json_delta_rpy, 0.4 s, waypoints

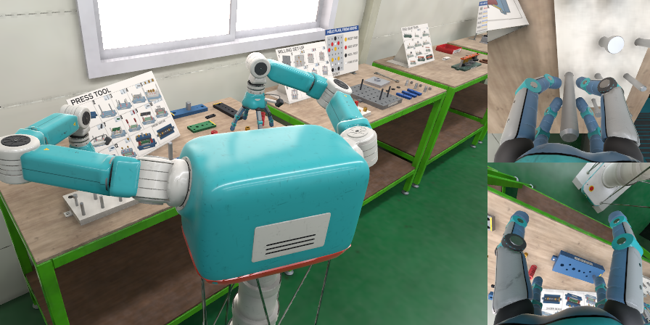R 404 -111 227, 0 0 -100, 0 100 0, 126, tips 0 -73 123, 72 0 123, 0 72 123, -72 0 123. L 448 446 81, 0 0 -100, -42 -91 0, 32, tips 0 23 123, 23 0 123, 0 -22 123, -22 0 123. Base. Camera -668 366 801, 78 -33 -53, -35 -93 7

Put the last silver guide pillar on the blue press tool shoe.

{"left": {"position": {"x": 0.0, "y": -0.1, "z": -0.1}, "grip": 0.14, "thumb": {"thumb_x": 0.0, "thumb_y": -8.5, "thumb_z": 0.1}, "index": {"index_x": -6.6, "index_y": 0.0, "index_z": 0.1}, "middle": {"middle_x": 0.0, "middle_y": 7.6, "middle_z": 0.1}, "ring": {"ring_x": 6.6, "ring_y": 0.0, "ring_z": 0.1}}, "base": {"forward": 0.3, "left": 0.0, "turn_left": 0.0}}
